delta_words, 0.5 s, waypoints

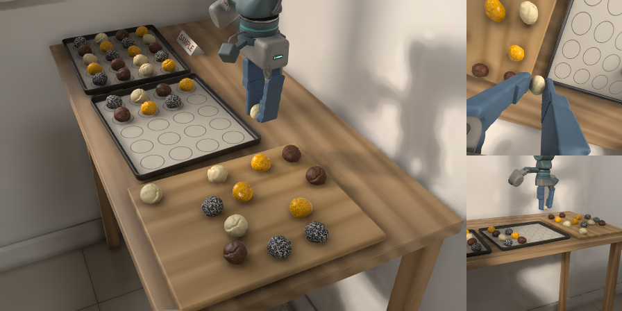R 42 467 778, 0 100 -1, -48 0 88, 25. Camera 555, 0 59 80, 100 0 0

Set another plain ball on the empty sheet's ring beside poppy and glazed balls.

R left 109 down 7 away 160 tipaway 0 close 4
